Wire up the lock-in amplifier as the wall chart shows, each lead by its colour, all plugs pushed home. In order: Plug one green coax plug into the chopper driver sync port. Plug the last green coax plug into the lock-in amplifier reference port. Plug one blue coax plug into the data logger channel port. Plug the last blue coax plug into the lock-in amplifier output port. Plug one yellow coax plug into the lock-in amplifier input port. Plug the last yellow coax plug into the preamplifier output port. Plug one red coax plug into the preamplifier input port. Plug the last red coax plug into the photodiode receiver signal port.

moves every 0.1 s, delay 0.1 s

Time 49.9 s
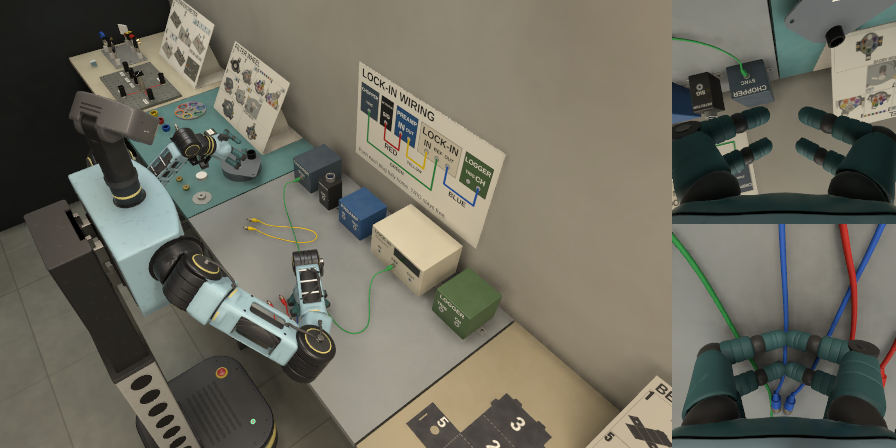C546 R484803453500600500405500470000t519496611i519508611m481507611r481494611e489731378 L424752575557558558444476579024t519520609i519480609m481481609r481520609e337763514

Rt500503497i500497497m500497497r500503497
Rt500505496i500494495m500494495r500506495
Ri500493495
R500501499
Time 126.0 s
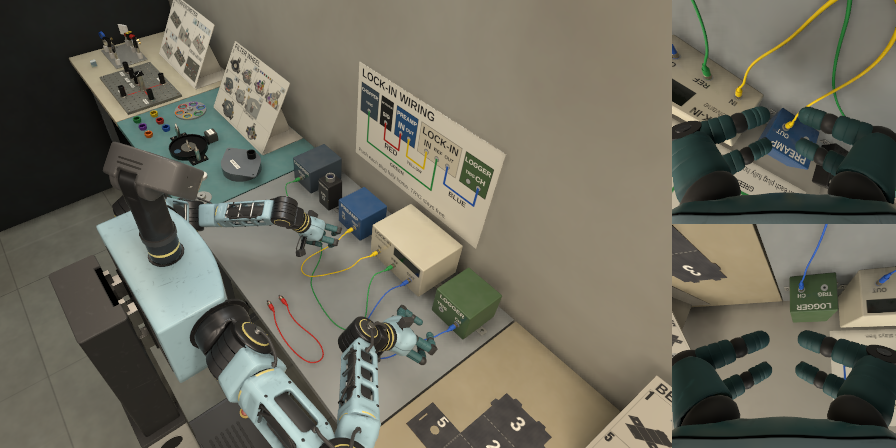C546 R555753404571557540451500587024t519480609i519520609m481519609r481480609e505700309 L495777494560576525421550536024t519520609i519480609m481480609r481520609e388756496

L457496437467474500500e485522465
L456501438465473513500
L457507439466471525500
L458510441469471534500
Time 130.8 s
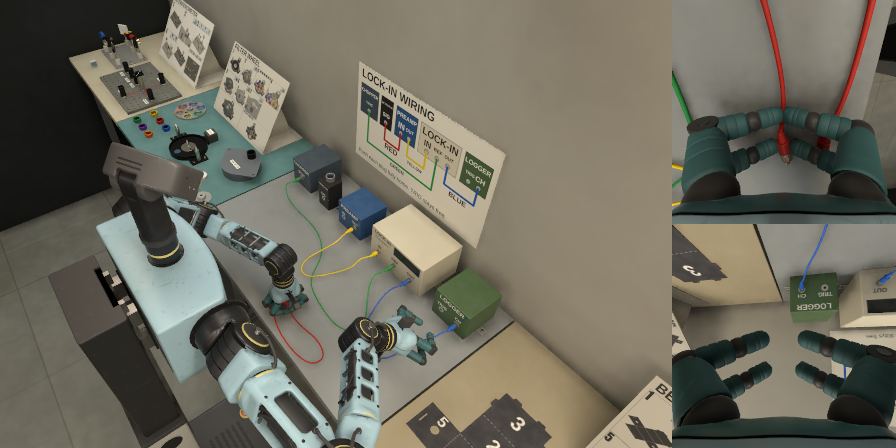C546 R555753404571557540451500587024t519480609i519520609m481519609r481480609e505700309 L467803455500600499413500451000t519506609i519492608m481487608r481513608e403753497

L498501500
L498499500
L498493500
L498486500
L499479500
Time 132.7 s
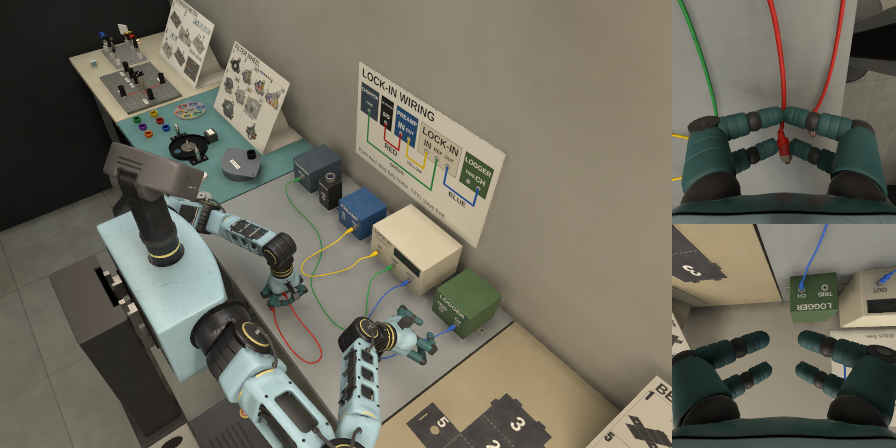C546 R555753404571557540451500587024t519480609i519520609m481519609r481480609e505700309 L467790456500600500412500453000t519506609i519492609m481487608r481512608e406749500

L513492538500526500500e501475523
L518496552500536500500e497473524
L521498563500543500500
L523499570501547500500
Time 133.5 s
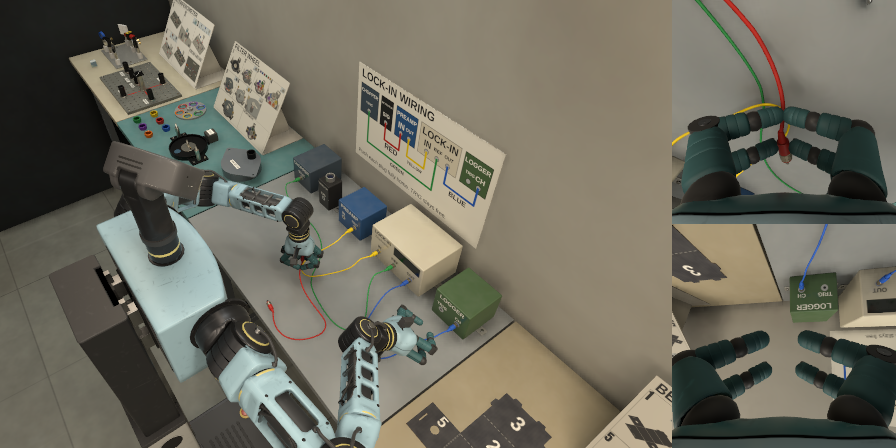C546 R555753404571557540451500587024t519480609i519520609m481519609r481480609e505700309 L478788489499600500404499528000t519506609i519492609m481487608r481512608e406734513

L525499578501549499500
L525499576501548499500
L524502569501542499500
L522505558502535499500
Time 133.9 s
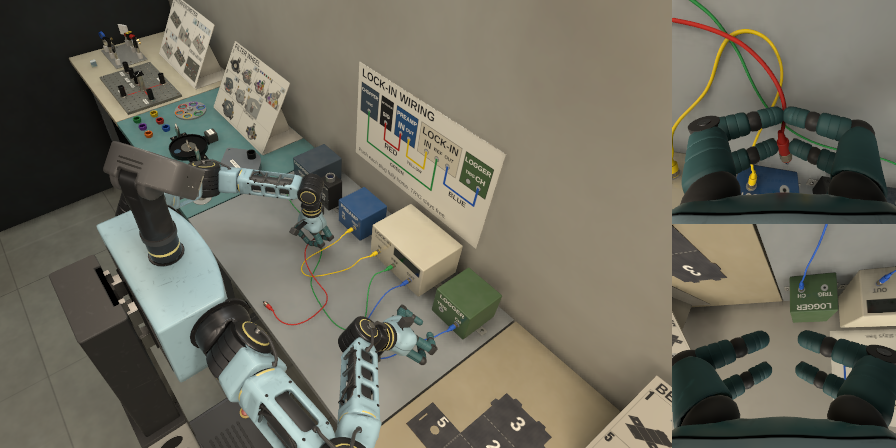C546 R555753404571557540451500587024t519480609i519520609m481519609r481480609e505700309 L486789513499600499431500572000t519506609i519493609m481487608r481512608e411728514

L520511543502524499500
L517516529502514500500
L513516517
L508513509501503500500
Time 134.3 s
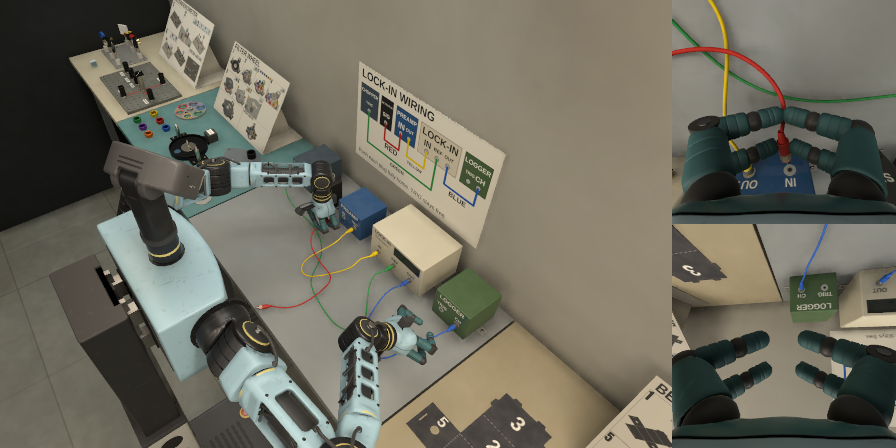C546 R555753404571557540451500587024t519480609i519520609m481519609r481480609e505700309 L492792527499600499451500587000t519506609i519493609m481487608r481512608e419727511

L504507504
hold
hold
L499500499501500499500
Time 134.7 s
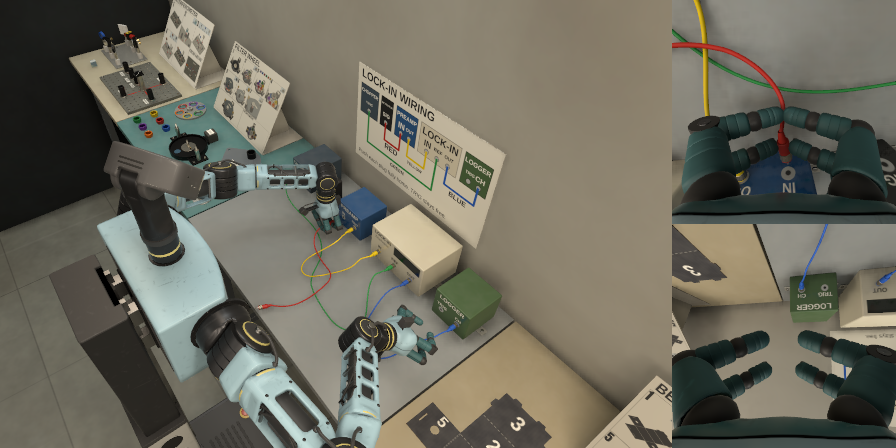C546 R555753404571557540451500587024t519480609i519520609m481519609r481480609e505700309 L494794529499600500453500588000t519506609i519493609m481487608r481512608e421727509

hold
hold
L499500500
hold
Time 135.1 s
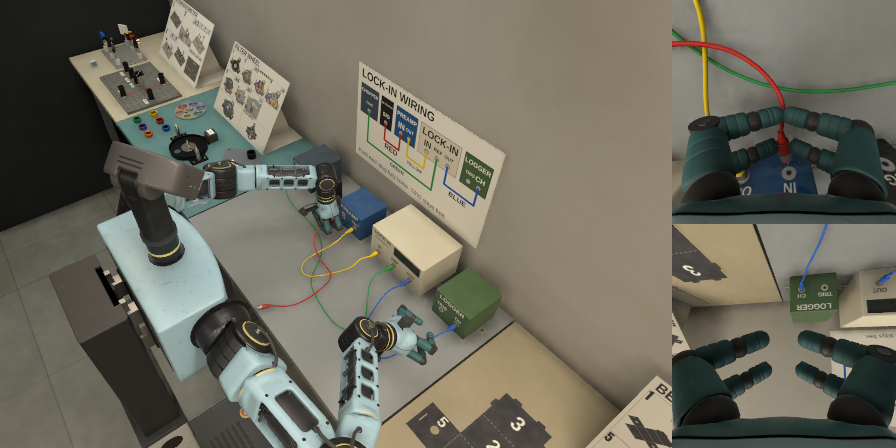C546 R555753404571557540451500587024t519480609i519520609m481519609r481480609e505700309 L494795529500600501453499588000t519506609i519493609m481487608r481512608e421727509

L500500501
L502500502
L505500503
L508500504
L507500504
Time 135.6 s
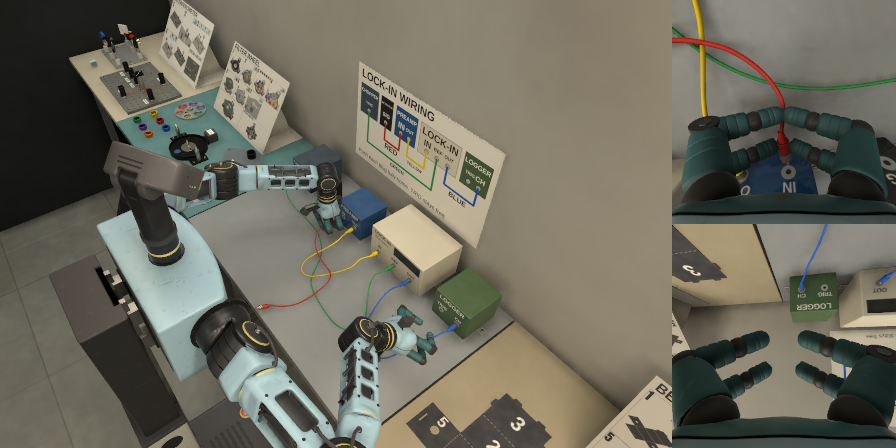C546 R555753404571557540451500587024t519480609i519520609m481519609r481480609e505700309 L496795530500600500453500588000t519506609i519493609m481487608r481512608e423727508

L506500504
L505500504
L505500504
L504499504
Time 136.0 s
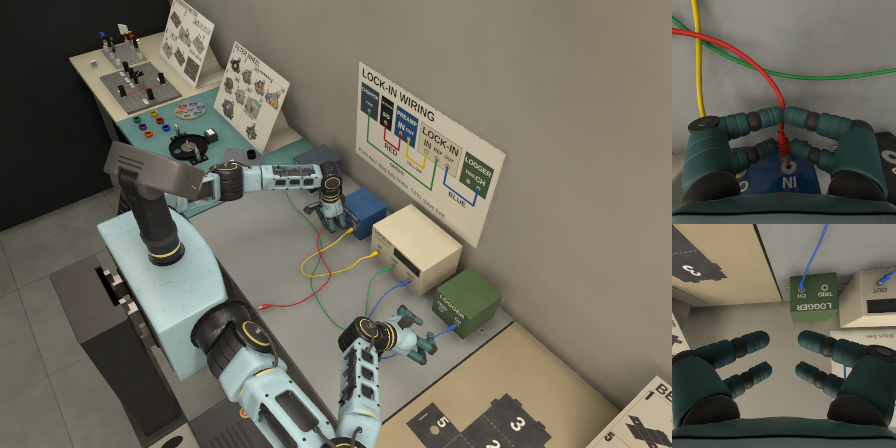C546 R555753404571557540451500587024t519480609i519520609m481519609r481480609e505700309 L498795531500600500453500588000t519506609i519493609m481487608r481512608e426726506

L503499503
hold
hold
hold
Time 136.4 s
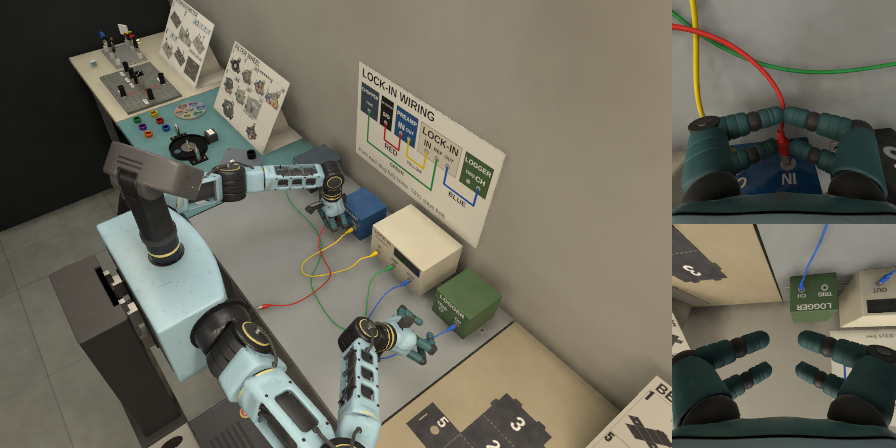C546 R555753404571557540451500587024t519480609i519520609m481519609r481480609e505700309 L499795532500600501453499588000t519506609i519493609m481487608r481512608e428725505

hold
L500499501t500496497i500505496m500505497r500495497
L500499501t500493495i500510492m500510494r500490494
L502499503t500489490i500515486m500515488r500485488
L504500504i500516486m500516488r500485488
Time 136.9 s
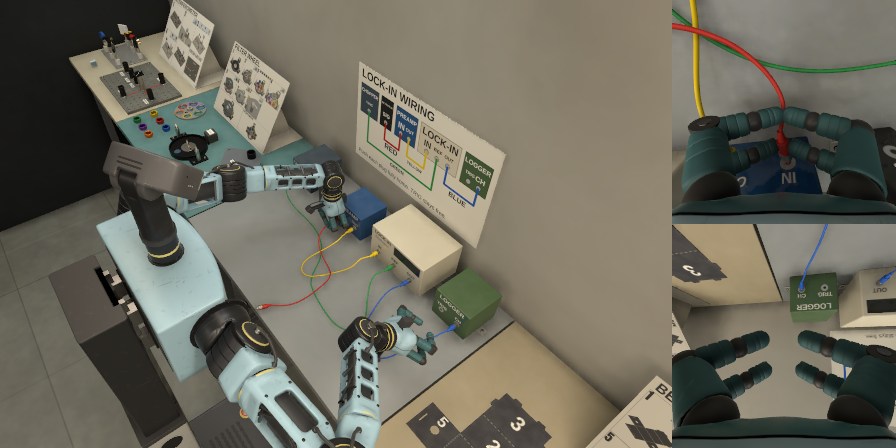C546 R555753404571557540451500587024t519480609i519520609m481519609r481480609e505700309 L499795532500600501453499588000t519505609i519493608m481488608r481511607e428725505

L506500505
L507500505
L507499505
hold
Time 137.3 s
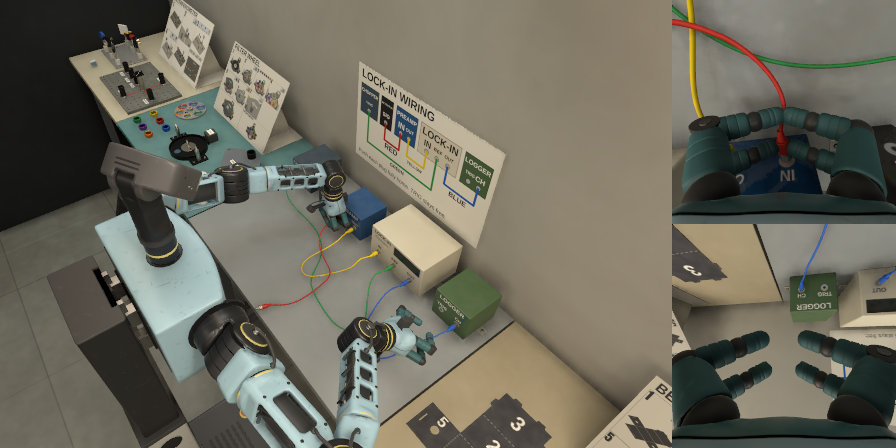C546 R554753404572557540451500587024t519480609i519520609m481519609r481480609e505700309 L500795533500600501453500588000t519505609i519493608m481488608r481511607e432724502

hold
L503500502
hold
L503500502
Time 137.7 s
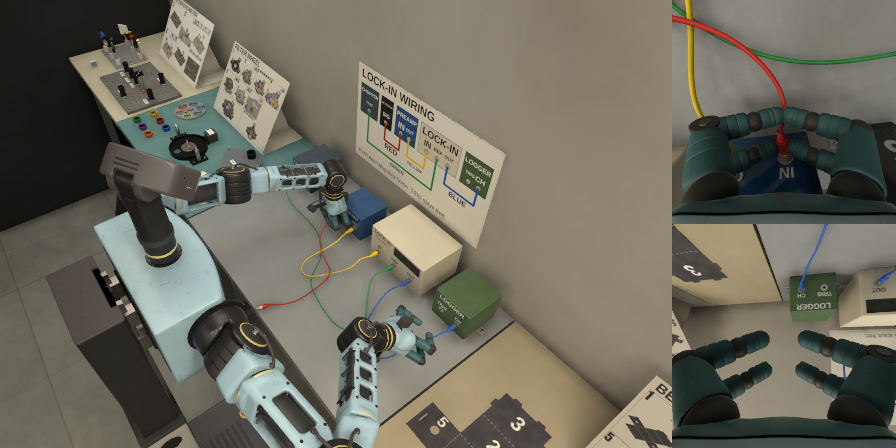C546 R554752404572557540451500587024t519480609i519520609m481519609r481480609e505700309 L500795533501600501453499588000t519505609i519493608m481488608r481511607e433724501

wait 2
L501500501
L500500500
L499500500
L498500499
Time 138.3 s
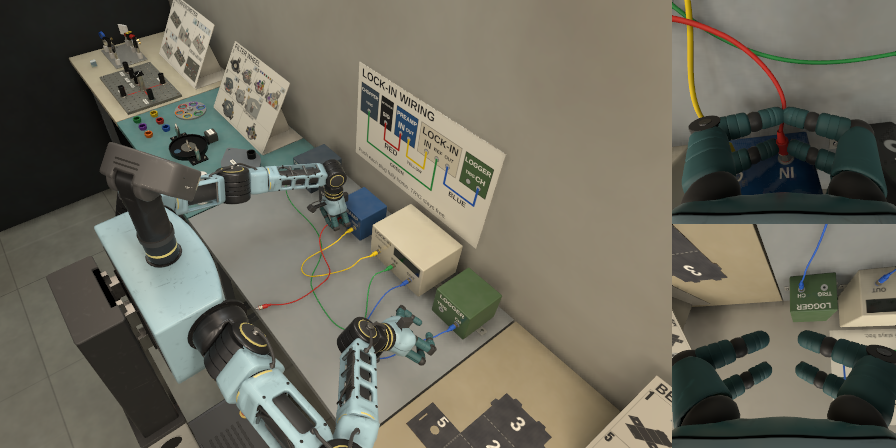C546 R554753404572557540451500587024t519480609i519520609m481519609r481480609e505700309 L500795533501600501453499588000t519505609i519493608m481488608r481511607e432724503

hold
L498500499
hold
hold
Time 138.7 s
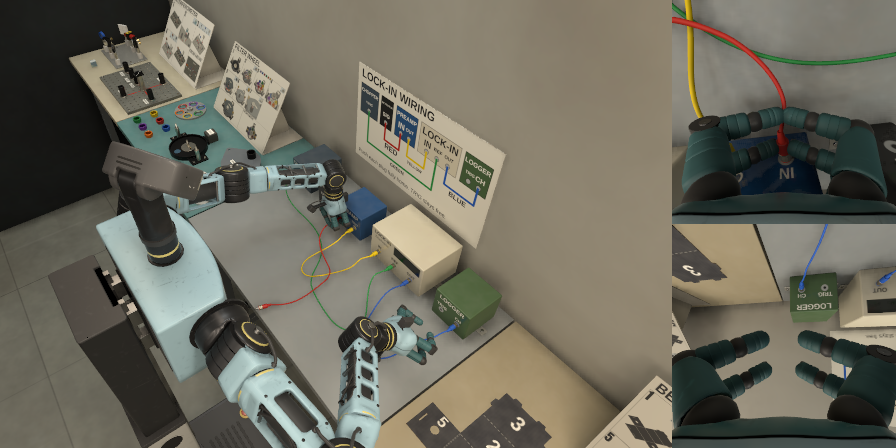C546 R555753404571557540451500587024t519480609i519520609m481519609r481480609e505700309 L500795533501600501453499588000t519505609i519493608m481488608r481511607e431725503

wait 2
Lt500491492i500513488m500514489r500488490
Lt500500496i500504495m500506495r500495496
Lt500510500i500492500m500496500r500505501
Lt500511501i500487502m500492502r500509502
Lt500513502i500485503m500492502r500509502
